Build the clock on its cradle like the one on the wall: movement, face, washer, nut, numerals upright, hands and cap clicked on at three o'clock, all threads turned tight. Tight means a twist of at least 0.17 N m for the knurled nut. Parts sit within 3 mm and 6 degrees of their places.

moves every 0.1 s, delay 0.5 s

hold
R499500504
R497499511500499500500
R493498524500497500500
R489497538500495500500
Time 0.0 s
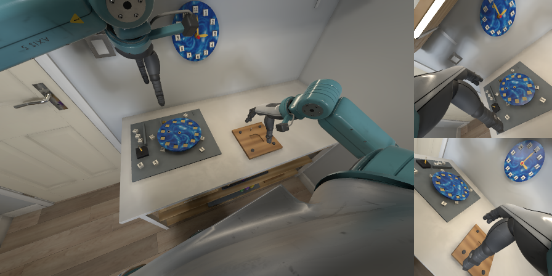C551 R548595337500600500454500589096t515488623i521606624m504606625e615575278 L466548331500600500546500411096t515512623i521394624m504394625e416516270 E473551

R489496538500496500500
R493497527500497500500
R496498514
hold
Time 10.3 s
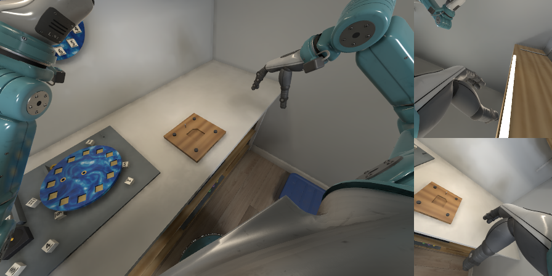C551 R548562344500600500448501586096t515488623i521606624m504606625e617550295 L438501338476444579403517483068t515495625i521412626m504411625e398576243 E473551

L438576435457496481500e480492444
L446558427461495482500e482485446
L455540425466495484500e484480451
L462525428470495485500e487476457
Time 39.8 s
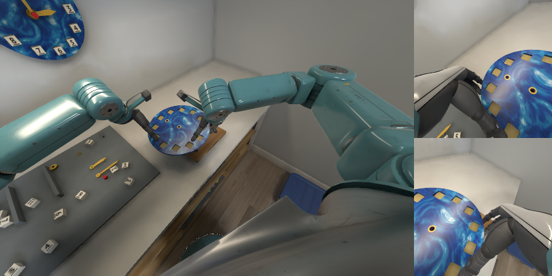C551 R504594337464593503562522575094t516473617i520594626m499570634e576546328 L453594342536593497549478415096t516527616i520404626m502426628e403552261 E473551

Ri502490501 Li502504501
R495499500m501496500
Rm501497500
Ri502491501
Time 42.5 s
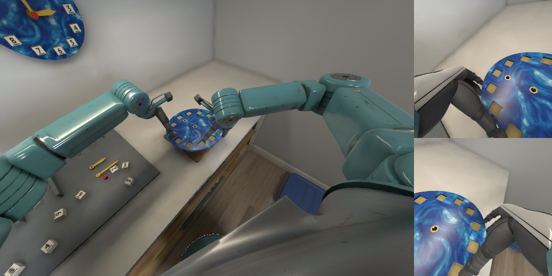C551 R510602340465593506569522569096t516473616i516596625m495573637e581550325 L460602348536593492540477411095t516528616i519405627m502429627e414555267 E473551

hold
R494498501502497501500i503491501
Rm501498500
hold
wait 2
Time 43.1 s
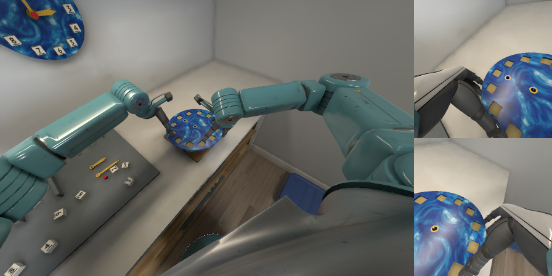C551 R510602340465594506569522569096t516473616i516596625m495573637e581550325 L460602348537593493540477411095t516528616i519405627m502429627e414555267 E473551

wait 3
Lm501507498
Rm501497500
hold
hold
R495501500 L506502499501502498500
R495504500i503491502m501497500 L507505499
R495506500501499501500 L507507498
R496507500m501497500 L507507499
R495507499i503491501m501496500 L507508499501502498500
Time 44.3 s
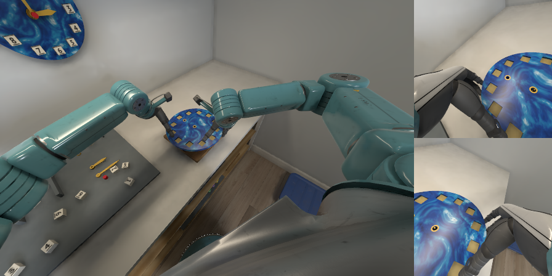C551 R510602340465594506568521570096t516473616i516596625m494574637e581550326 L460602348537593493540477411095t516528616i519405627m502429627e414555266 E473551

R495507499i503492501 L507507499
R495505500 L507505499
R495502501 L507503499
hold
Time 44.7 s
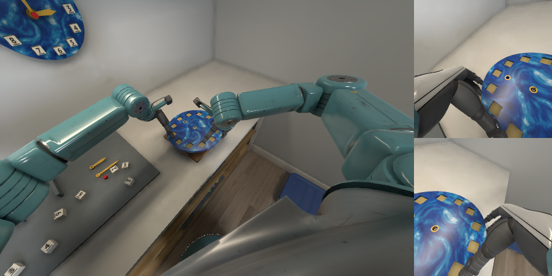C551 R510606340466594507569520569096t516473616i516596625m495573637e580551325 L460606348537593494540478411095t516528616i519405627m502429627e414557266 E473551

hold
hold
hold
Rm501496500
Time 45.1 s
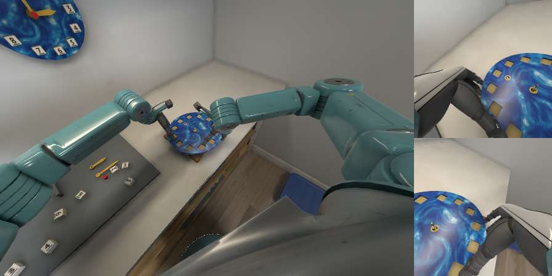C551 R510608340466594506569520569096t516473616i516596625m495573637e580553325 L460609348538592494540478411095t516528616i519405627m502429627e414559265 E473551

Li501504501m501506499
Rm501495500
Ri503493501
R496498500 Li502505500m502507498
Ri502496501m501497500 L506498499i501503500m501504499
R498499500500499500500i500499500m500499500 L503499500500501500500i501500500m500501500
R500499500500500500500i500501500m500501500 L500499500500500500500i500498500m500499500
R502498500i500501500m500501500 L498498500i500498500m500498500
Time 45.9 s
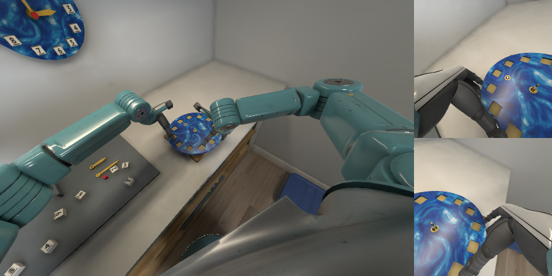C551 R510608340466594506569520570096t516473616i516596625m495573637e580553325 L460609348538592494540478411096t516528616i519405627m502429627e414559265 E473551

R503495499i500502500m500502500 L496495500i500498500m500497500
R505491498i500503500m500504500 L494491500i500497500m500496500e494492499
R506487497t500506503i502507499m505502497 L493487499t499494503i501494499m501491499
R505486498t499510505i504506499m506505494 L494486499t499489505i501494498m501488498
R503489498t499512505m506504491e503491501 L496489500t499488505m501486498
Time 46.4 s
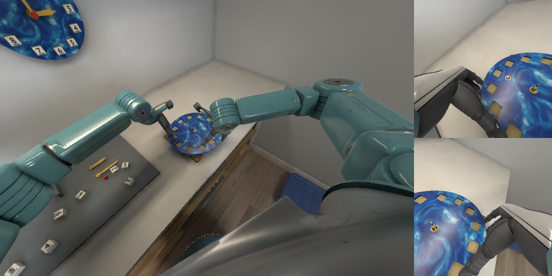C551 R510608340466594506569521569096t516473616i516597625m494574637e580553325 L459609348538592494540478411096t516528616i519404626m502428627e414559265 E473551

R501494499t499509504i503502500m504510492 L499494500t500490504i501499500m501485499
Rt500506502i502501500m503513494 Li501499500m501484500
R500500500i501499501m502516497 Lm501487500
Rt500503501i501496501m501517498 Lt500497502
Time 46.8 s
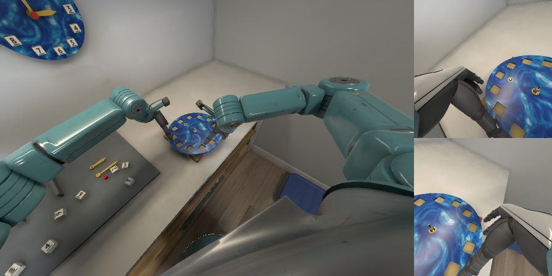C551 R512604339466594507569520570096t516475618i516603624m497573636e583551325 L457605348538592494540478411096t516525617i520399626m503422627e412556265 E473551

Rm501516499 Lt500496502
Lt500495502
Rm500505500
Rm500501500
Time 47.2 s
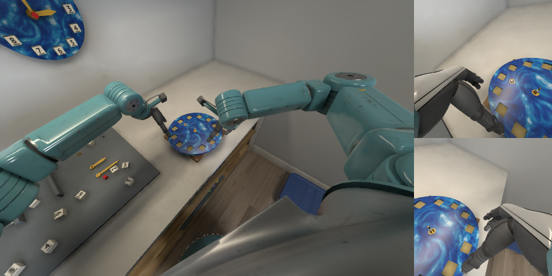C551 R513602339466594507569520570094t515485622i520606624m503584627e583549325 L457602348538592494540478411096t515514622i521398626m504403626e411555265 E473551

Rt500501500 Li500499500
Rt500502501 Lt500501500i499499500m500510500
Rt500503501 Lt500502499i497497499m500535490
Lt499503499i495497498m501553467
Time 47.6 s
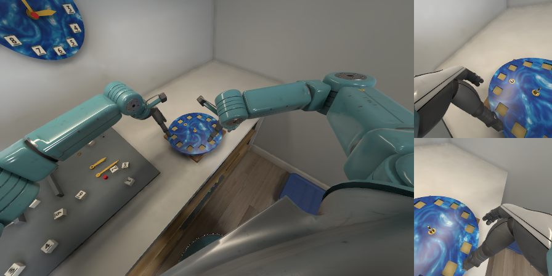C551 R513602339466594507569520570096t515488623i521602625m504603625e583549325 L457602348538592494540478411096t516509624i521398626m504398626e411555265 E473551

Lt500503499i496497498m502547453
Li497498499m502525459
Lm501507478
Lm500501492
hold
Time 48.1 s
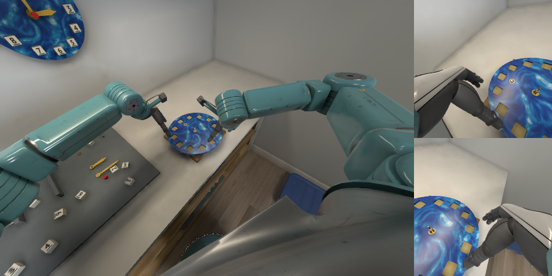C551 R513602339466594507569520570096t515490624i521602625m504602625e583549325 L457602348538592494540478411087t516510624i519397625m504420622e411555265 E473551

Rt500502500i500497500m500499500 L499499500t500494502i500502501m500500499
R498495502500498500500t500506500i500493500m500495500 L496495499t500488502i500507502
R494488505500495499500 L490489498500500501500t500485501i500511502
R484484512501486497500t500505500i500494500m500495500 L475489493500500502500t500488499i500512501
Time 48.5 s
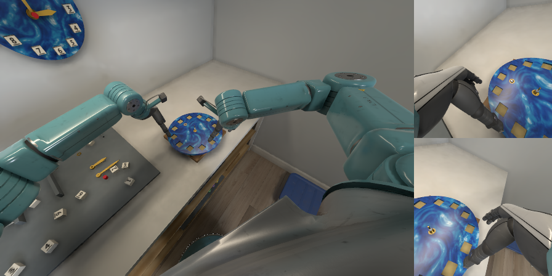C551 R513602339466594507569520570096t515491624i521602625m504602625e583549325 L457602348538592494540478411071t515512623i515395624m506456576e411555265 E473551

R473485518502476496500t500505500i500494500m500495500 L457492488501500503500t500492495i500512496
R464489522504468495500t500506500i500493500m500495500 L444495483501500504500t500492489i500510491
R460493524505464495500t500506500i500494500m500495500 L439496479500501504500t500489484i500511485e464494470
R460495522506461495500t500506500i500494500m500495500 L437495476500501504500t500490486i501510485e464492467
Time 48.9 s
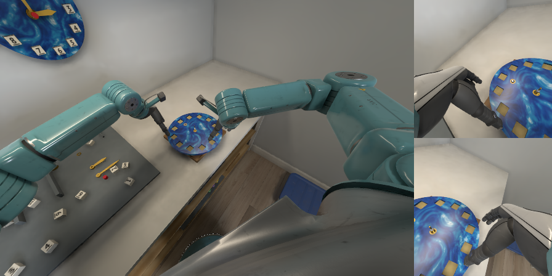C551 R511599340466594505567520572086t515496624i521596625m504599625e582548325 L455600348537593494540478411058t516502625i515401626m506456574e410554265 E473551

R461495519507459496500t500506500i500494500m500495500 L437495475501500505500t500489491i501510490e467494465
R463496515509458497500t500505500i500494500m500495500 L438496473501500505500t500496497i500503496e471496464
R465495511509457499500t500505500i500494500m500495500 L439496471500500505500t500497499i500503499e474495463
R467495506509456500500t500505500i500494500m500495500 L440496469500500505500e477494462
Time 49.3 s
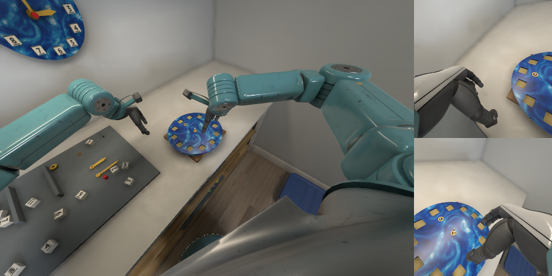C551 R498595348473596496531512594074t515502624i521589625m504593625e576545328 L433598341532595495541481411038t516489615i515417617m506456574e396553255 E473551

R469496502509456501500t500505500i500495500m500495500 L441495468500500505500t501496499i501505499m500500498e480495461
R471496497509456503500t500505500i500495500m500495500 L442495465500500504500t500498500i500502500m500501500e482494459
R474496493508456504500t500504500i500495500m500495500 L444496463501501504500t500497499i500504499m500500499e485493459
R478496490507457505500t500504500m500495500 L447496463501501505500t500502500i500499500m500500501
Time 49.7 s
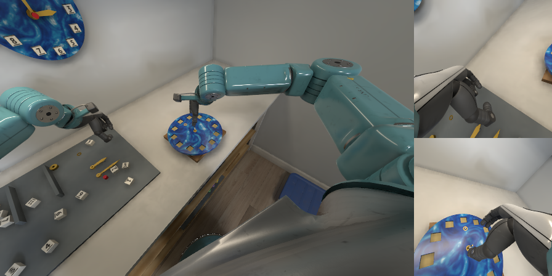C551 R482593355482598493470501596061t515508624i521582625m504587625e572543329 L405596329525597496542485410025t516481607i516425608m506456574e383550239 E473551

R482496487506460506500t500504500i500496500m500495500 L451496464500500505500t500501500i500502500
R484497484505461507500t500504500i500496500m500495500 L453497464500500504500i500498501
R486496481504460508500t500504500i500496500m500495500 L454496462501500504500
R488496476503459508500t500504500i500496500m500495500 L453496459501500504500
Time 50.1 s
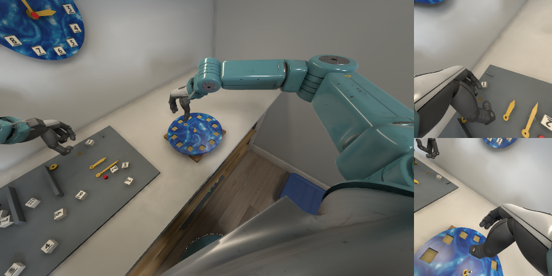C551 R468591354484598494414489550048t515514624i521575625m504581625e569542330 L377594313518598497542490410020t516478606i517429607m506457574e375548221 E473551

R490496471502458509500t500504500i500496500m500495500 L453496456500500504500
R491497467501457509500t500504500i500496500m500495500 L452496453500500505500
R493497463500458509500t500504500i500496500m500495500e463509498 L453496451501500505500
R495496462499460508500t500504500i500496500m500495500e462504497 L456496451501500504500
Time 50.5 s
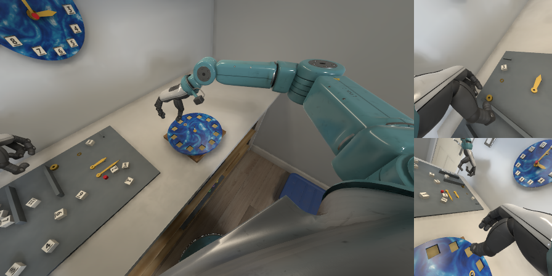C551 R462589347479597491402479501040t515518624i521571625m504575625e563547330 L359592299512599498542493410022t516479606i517428608m506456574e372546205 E473551

R498496464498464507500t500504500i500496500m500495500e463503496 L461496453500500504500
R499498469497471505500t500504500i500496500m500495500e469503495 L468497462500500504500
R500499480498482503500t500504500i500496500m500495500 L480498476
R500499490499491501500t499505500i500496500m500495500 L491499488500500501500
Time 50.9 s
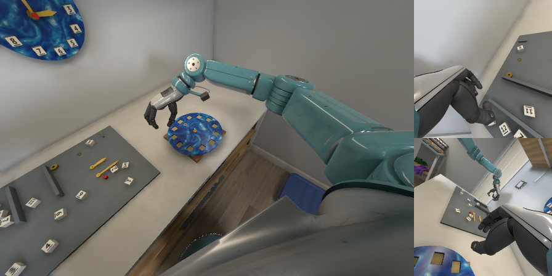C551 R458588333476594477423467445030t516522624i521566625m504569625e550554330 L338591279505600499543497410022t516479606i517427608m506456574e372542190 E473551

Rt499505500i500496500m500495500 L497499496
R500500499500499500500t500505500i500496500m500495500
Rt500505500i500496500m500495500
Rt500505500i500496500m500495500
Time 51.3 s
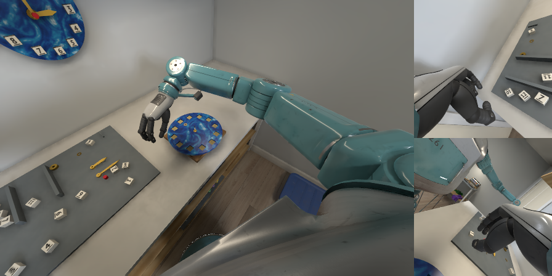C551 R458586319480591464457459419019t516527624i521561625m504563625e538555328 L324589262500600500543500410022t516479606i517427608m506456574e374540181 E473551

Rt500505500i500495500m500494500
Rt500505500i500495500m500494500
Rt500505500
Rt500505500
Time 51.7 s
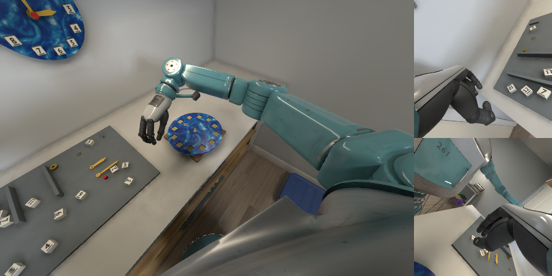C551 R458586319481591464459459419009t515532624i521557625m504557626e537555327 L323589261500600500543500410022t516479606i517427608m506456574e374539181 E473551

Rt500505500 B501498498
Rt500505498i500496499m500499499 B504488490
Rt501512496i499491497m500496498 B508474478
R503501503t501507497i500493498m500498499 L503499502 B512460466
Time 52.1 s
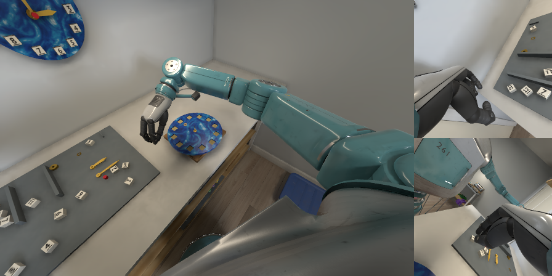C551 R458586319481591464458459419000t515538625i521552625m504551626e537555327 L323589261500600500543500410022t516479606i517427608m506456574e374539181 E473551

Rt500503499i500497499m500499500 B515451459
B515448456
B514450457
Rt501503499 B513457463
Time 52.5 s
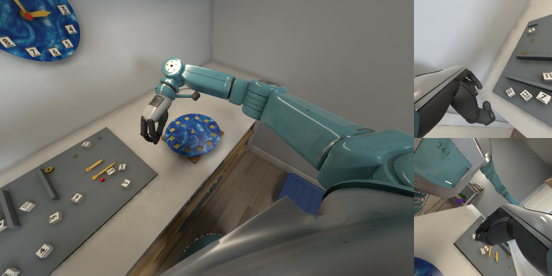C551 R458586319481591464458460419000t515541624i521551626m504550625e538555328 L324589262500600500543500410022t516479606i517427608m506456574e375539182 E473551

B510468473
B505483486
hold
hold
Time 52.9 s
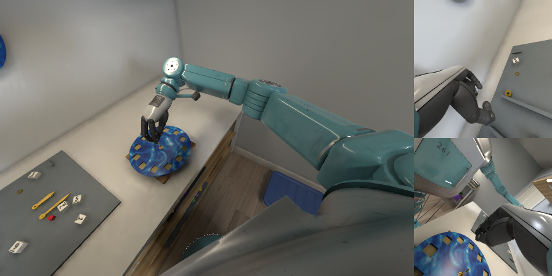C551 R458586319481591464458459419000t515541624i521551626m504549625e533555326 L324589261500600500543500410022t516479606i517427608m506456574e372539177 E473551

hold
hold
hold
hold
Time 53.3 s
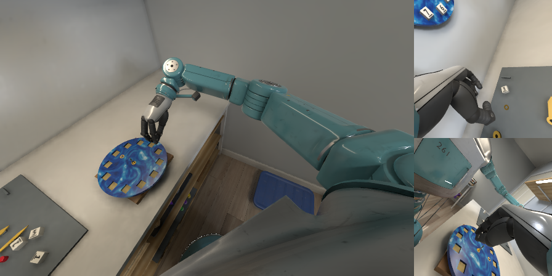C551 R458586319481591464459459419000t515541624i521551626m504549625e537555327 L323589261500600500543500410022t516479606i517427608m506456574e374539180 E473551

hold
Rt500503499
hold
hold
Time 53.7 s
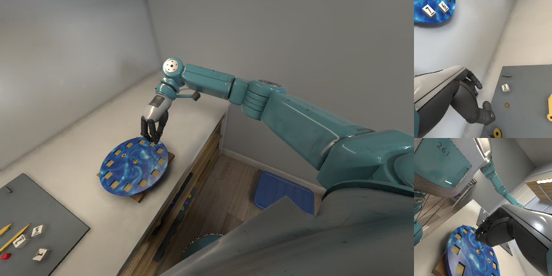C551 R458586319481591464458459419000t515541624i521551626m504549625e537555327 L324589261500600500543500410022t516479606i517427608m506456574e374539181 E473551

E502500
E515498
E540494
E573490
E604485
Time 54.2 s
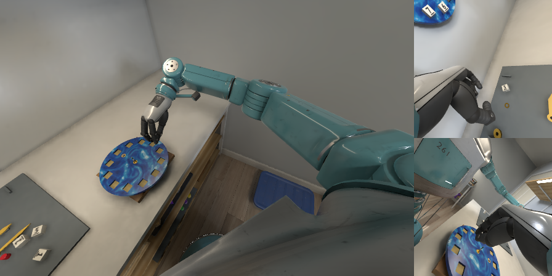C551 R458586319481591464458459419000t515541624i521551626m504549625e537555327 L324589261500600500543500410022t516479606i517427608m506456574e374539181 E473551

E629482
E644480
Rt501504499 E650479
E644480
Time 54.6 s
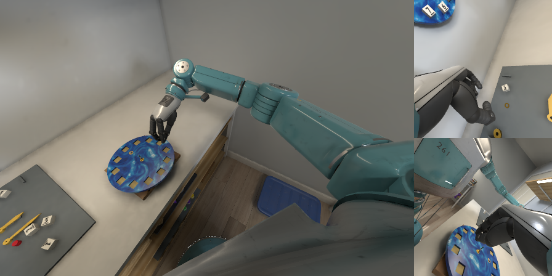C550 R471586323476591467447459426000t515541624i521551626m504549625e550555321 L330589286500600500529500404022t516479606i517427608m506456574e368540199 E481550

E629482
E603486
Rt500503499 E570490
hold
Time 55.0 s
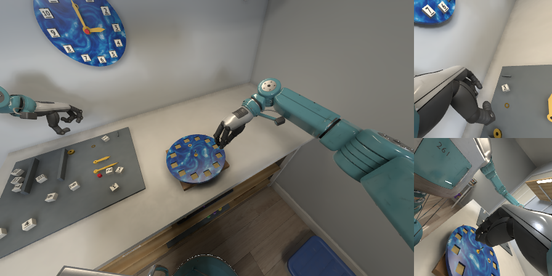C545 R529588322462591486414459469000t515541624i521551626m504549625e592557275 L391591371500600500470500405022t516479606i517427608m506456574e373541277 E515545

hold
hold
hold
hold
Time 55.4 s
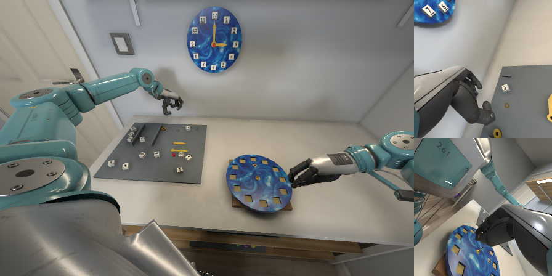C541 R571590294460591507410459515000t515541624i521551626m504549625e603558222 L475592405500600500427500432022t516479606i517427608m506456574e414543333 E545541

hold
hold
R500508500 L500505500
R501518500t501504499 L500513500
R501526500 L501529500
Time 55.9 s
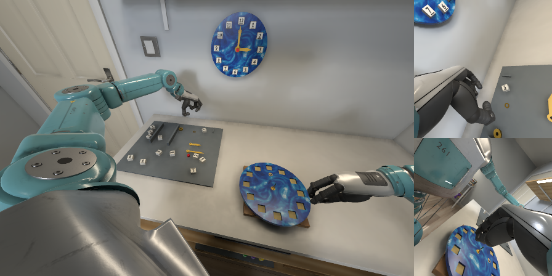C541 R573590292460591508411459518000t515541624i521551626m504549625e603558218 L481593406500600500425500434022t516479606i517427608m506456574e417543335 E547541

R501530500 L501542500
R500524501t500503499 L500543500
R500516500 L500536500
R500507500 L500524500
L500513500
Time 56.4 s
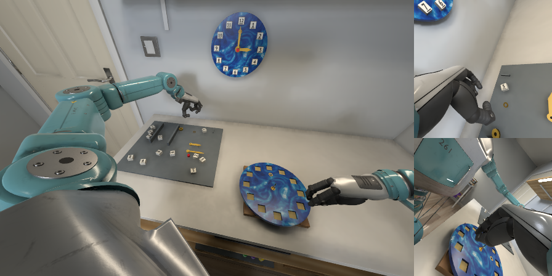C541 R573596292460591508411459518000t515541624i521551626m504549625e601562219 L481599406500600500425500434022t516479606i517427608m506456574e418544335 E547541

L500505500
L500502500
hold
hold
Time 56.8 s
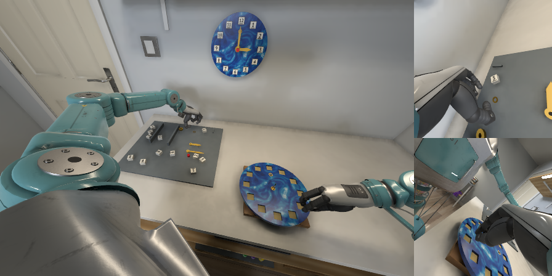C541 R573604292460591508411459518000t515541624i521551626m504549625e600565219 L481615406500600500425500434022t516479606i517427608m506456574e420548336 E547541

Rt501504499
hold
hold
L500505500t501495500i500505500
Rt500503499 L501511500
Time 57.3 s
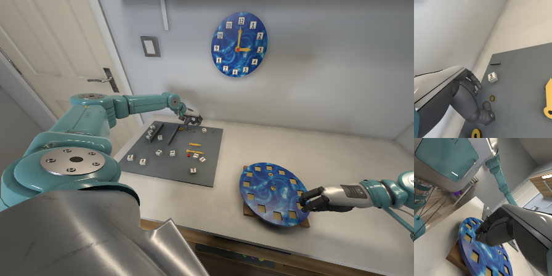C541 R573604292460591508411459518000t515541624i521551626m504549625e600565219 L481616406500600500425500434022t516479606i517427608m506456574e420549336 E547541

Rm500500499 L501515499i500505500
L501515499i501505500
L500512500t500499500i500505500
L500509500t500498500i500505500
Lt500497500i500505500
Lt501496500i501505500
Lt501496500i501505500
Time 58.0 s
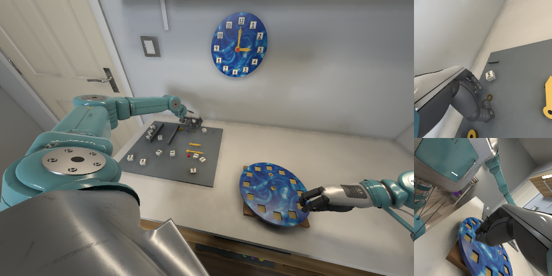C541 R573604292460591508411459518000t515541624i521551626m504549625e600565219 L482621405500600500425500434014t517474606i517433608m506456574e421551337 E547541

Li501505500
Lt500497500i500505500
L499501500t500497500i500504501
L499496500t500499500i499500500
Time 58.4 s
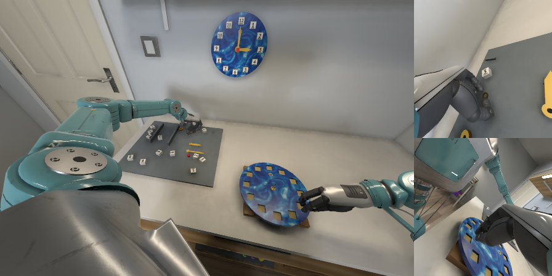C541 R573604292460591508411459518000t515541624i521551626m504550625e600565220 L482623406500600500425500434010t517472607i518438608m506456574e422552337 E547541

L500488498t500499499i500502499m500500499
L507472492t500497497i501503497m500500497
L514459484500501500500t500498498
L526459470500502500500t500497498i501504498m500500497
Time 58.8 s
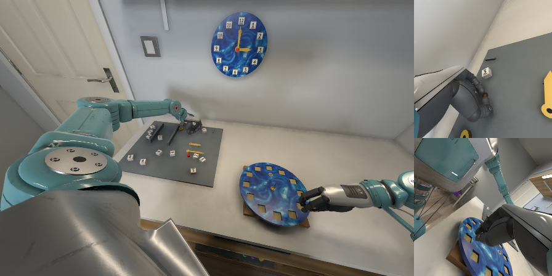C541 R573604292460591508411459518000t515541624i521551626m504550625e600565220 L482623406500600500425500434004t518468607i518443608m506456574e422552337 E547541

L537466458m500500497
L542480451500502500500m500500497
L544492449499502500500i501505498m500500497
L545499448499502500500m500500497
